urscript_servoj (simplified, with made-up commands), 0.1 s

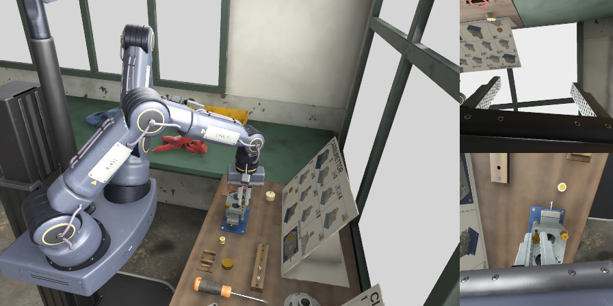R joints -46 58 -14 69 -4 66 -62, 480 112 117, 0 0 -100, -98 -19 0, 10. L joints 92 2 -13 129 76 92 17, 218 477 230, 98 1 -18, 2 98 18, 110. Torso joints 454. Base. Camera 564 -691 757, -14 85 -50, 98 20 5
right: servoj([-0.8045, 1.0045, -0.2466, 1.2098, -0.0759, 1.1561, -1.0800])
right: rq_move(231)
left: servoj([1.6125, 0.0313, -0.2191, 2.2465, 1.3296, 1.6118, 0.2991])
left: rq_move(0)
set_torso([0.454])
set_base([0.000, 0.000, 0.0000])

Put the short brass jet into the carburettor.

right: servoj([-0.8039, 1.0060, -0.2450, 1.2084, -0.0789, 1.1573, -1.0863])
right: rq_move(255)
set_base([0.000, 0.000, -0.0001])
